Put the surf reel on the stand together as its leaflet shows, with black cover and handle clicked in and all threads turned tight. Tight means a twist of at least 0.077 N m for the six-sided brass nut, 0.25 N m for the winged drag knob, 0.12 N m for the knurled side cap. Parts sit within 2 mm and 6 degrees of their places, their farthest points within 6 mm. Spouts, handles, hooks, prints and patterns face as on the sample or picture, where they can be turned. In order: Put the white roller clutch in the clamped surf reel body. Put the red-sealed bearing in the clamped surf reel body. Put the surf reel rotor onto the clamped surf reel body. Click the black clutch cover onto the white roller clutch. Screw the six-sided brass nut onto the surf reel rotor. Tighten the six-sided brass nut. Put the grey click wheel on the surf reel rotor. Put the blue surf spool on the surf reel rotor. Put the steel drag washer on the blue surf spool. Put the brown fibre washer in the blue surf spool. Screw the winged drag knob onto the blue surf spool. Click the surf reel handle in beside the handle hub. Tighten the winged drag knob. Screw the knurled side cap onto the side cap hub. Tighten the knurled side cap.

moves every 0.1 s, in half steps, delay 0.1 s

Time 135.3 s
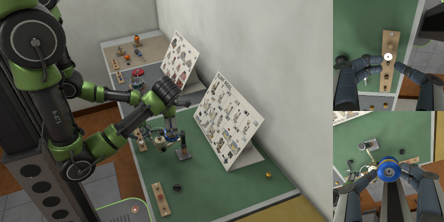C539 R483671437500600499511499401049t500467645i512533647m488533647e416638370 L443727481499600498405499468021t500519630i512482630m488481631e380638480

R434522575
R460514545
R479508522
hold
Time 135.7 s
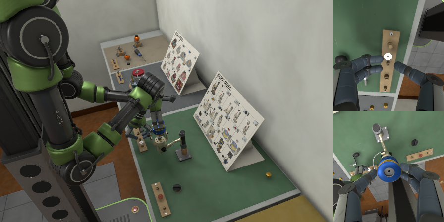C539 R473674449500600499511499401049t500467645i512533647m488533647e417638369 L443728481500600498405499468021t500519630i512482630m488481631e380638480

R497502500501500501500
hold
hold
R497500500
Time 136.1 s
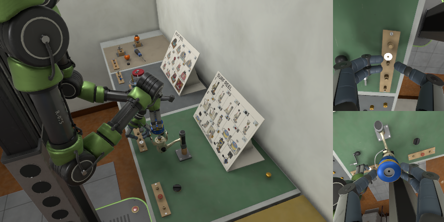C539 R472674449500600500511500401049t500467645i512533647m488533647e417638369 L443727481500600498405499468021t500519630i512482630m488481631e380638480

hold
hold
L500502497
hold
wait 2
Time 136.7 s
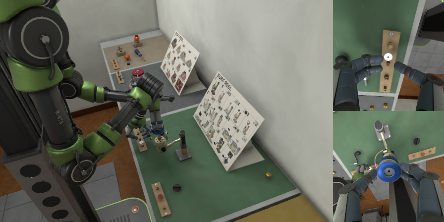C539 R472674450500600500511500401049t500467645i512533647m488533647e417638369 L444728481500600498405499468021t500519630i512482630m488481631e380638480

R499512499 L499510501500502503500
R499524499 L499520501501502504500
R497528497 L500530500500502506500
R499524499500502497500 L500536500500502506500
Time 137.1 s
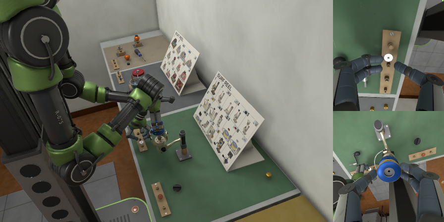C539 R472677450500600500511500401049t500467645i512533647m488533647e417638368 L444730481498600499405498468021t500519630i512482630m488481631e382638480

R499520499 L500530500500502506500
R497518500 L497522500
R496512499500500500500 L499512499
hold
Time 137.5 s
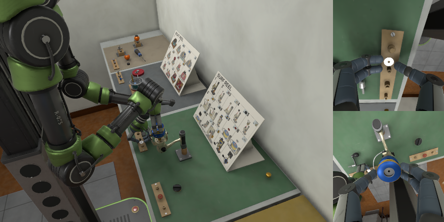C539 R473680450501600500510500401049t500467645i512533647m488533647e416638367 L444735481495600499405495469021t500519630i512482630m488481631e386638480

hold
hold
R499518499 Lt500496500i500504500m500504500
R499532499 L497504500t500495500i500505500m500505500
R499544499 Lt500495500i500505500m500505500
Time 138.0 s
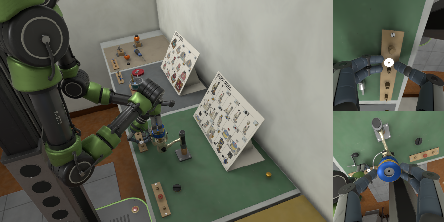C539 R473682449500600500510500401049t500467645i512533647m488533647e416638367 L444735481495600499405495469018t500518630i512483630m488483631e387638480

R497540500 Lt500495500i500505500m500505500
R497528500 L499502499t500495500i500505500m500505500
Lt500495500i500505500m500505500
Lt500499499i500501499m500501499
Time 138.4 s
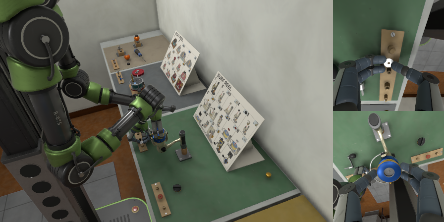C539 R472688449500600500510500401049t500467645i512533647m488533647e416638367 L444735481495600499405495469009t500513630i512488631m488487631e387638480

Lt500497497i500502498m500503498
Lt500494496i500504497m500504497
hold
hold
